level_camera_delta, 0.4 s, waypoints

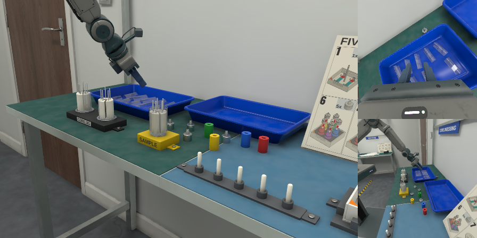R -127 211 1041, 46 77 44, 45 23 -87, 33. Base. Camera 304, 1 31 95, 100 -2 0

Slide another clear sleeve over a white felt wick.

R505551518485481476500 B500500500
